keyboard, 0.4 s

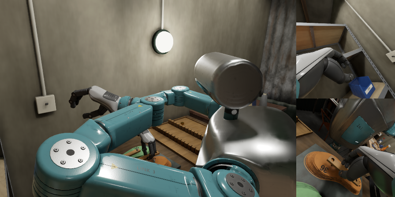R 0 517 800, 1 100 -2, 58 -2 -81, 17, tips 15 31 124, 23 63 125, 6 63 125. L -201 221 586, -79 55 27, 58 81 4, 31, tips 15 -24 124, 24 -70 125, 6 -70 125. Base. Camera 614, 0 30 95, 100 0 0

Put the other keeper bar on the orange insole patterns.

R> a3 f8 s15 q4 x14
